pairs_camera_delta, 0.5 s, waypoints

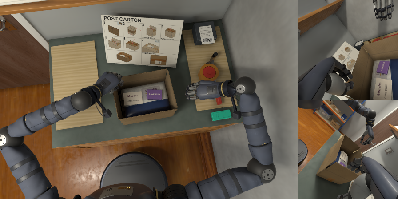R 218 -13 950, -9 9 99, -100 -1 -9, 78, tips 15 1 125, 21 93 125, 4 93 125, -13 94 122, -28 95 107. L -139 -63 972, 16 3 99, -63 78 8, 5, tips 15 -37 125, 21 -57 126, 4 -57 125, -12 -58 122, -28 -59 109. Base. Camera 2034, 0 -23 -97

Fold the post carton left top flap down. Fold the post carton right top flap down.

R: position x=-1 y=+0 z=+0 rotation rx=+0.1 ry=+0.0 rz=+0.0 grip=+1 thumb thumb_x=+0 thumb_y=+0 thumb_z=+0 index index_x=+0 index_y=+0 index_z=+0 middle middle_x=+0 middle_y=+0 middle_z=+0 ring ring_x=+0 ring_y=+0 ring_z=+0 little little_x=+0 little_y=+0 little_z=+0 | L: position x=+0 y=+0 z=+0 grip=-1 thumb thumb_x=+0 thumb_y=+0 thumb_z=+0 index index_x=+0 index_y=+0 index_z=+0 middle middle_x=+0 middle_y=+1 middle_z=+0 ring ring_x=+0 ring_y=-1 ring_z=+0 little little_x=+0 little_y=-1 little_z=+0 | base forward=-44 left=-6 turn_left=+15.4
